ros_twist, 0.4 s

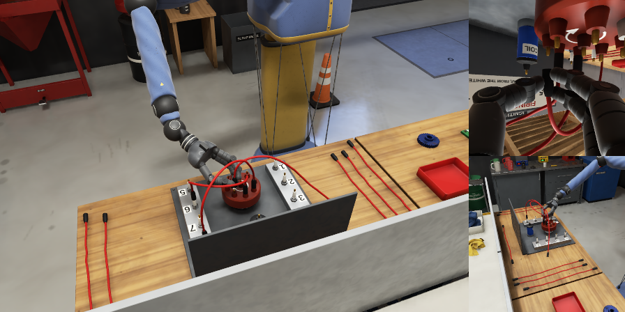R 834 -637 172, 75 54 -39, -58 81 0, 6, tips 0 -14 175, 15 13 177, -15 15 178. Base. Camera 1611 -833 1003, -72 19 -67, 29 95 -4

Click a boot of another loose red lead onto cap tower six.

twist: {linear: {x: 0.000, y: -0.001, z: -0.006}, angular: {x: 0.01, y: 0.07, z: -0.02}}
gripper: {position: 0.000}
thumb: {thumb_x: 0.000, thumb_y: 0.000, thumb_z: 0.000}
index: {index_x: 0.000, index_y: 0.000, index_z: 0.000}
middle: {middle_x: 0.000, middle_y: 0.000, middle_z: 0.000}
cmd_vel: {linear: {x: 0.000, y: 0.000}, angular: {z: 0.000}}
